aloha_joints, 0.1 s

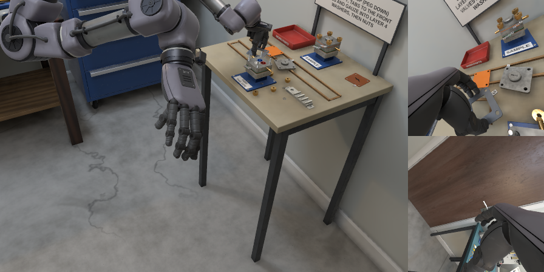R joints -17 26 135 159 94 -157, 339 -368 291, -13 -48 -87, 90 -42 10, 96, tips 15 -12 123, 26 105 124, 5 106 125, -16 106 122, -40 102 103. L joints -32 10 92 -32 -67 111, 170 439 63, 0 2 -100, 2 -100 -2, 52, tips 14 -14 124, 24 -80 125, 5 -83 125, -12 -42 56, -27 -39 52. Torso joints 734. Base. Camera 670 -828 797, -37 65 -66, 85 52 3
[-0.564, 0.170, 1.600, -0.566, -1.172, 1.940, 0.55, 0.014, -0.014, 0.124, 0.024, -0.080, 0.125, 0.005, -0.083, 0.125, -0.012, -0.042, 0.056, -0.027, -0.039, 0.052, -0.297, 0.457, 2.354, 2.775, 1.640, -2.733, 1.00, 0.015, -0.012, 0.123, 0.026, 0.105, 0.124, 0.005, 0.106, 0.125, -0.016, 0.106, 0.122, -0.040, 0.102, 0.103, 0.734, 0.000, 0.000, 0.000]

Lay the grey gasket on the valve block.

[-0.653, 0.194, 1.805, -0.548, -1.214, 1.811, 0.39, 0.016, -0.031, 0.121, 0.023, -0.073, 0.124, 0.005, -0.074, 0.123, -0.011, -0.041, 0.057, -0.027, -0.039, 0.051, -0.297, 0.458, 2.354, 2.775, 1.641, -2.733, 1.00, 0.015, -0.012, 0.123, 0.026, 0.105, 0.124, 0.005, 0.106, 0.125, -0.016, 0.106, 0.122, -0.040, 0.102, 0.103, 0.734, 0.000, 0.000, 0.000]
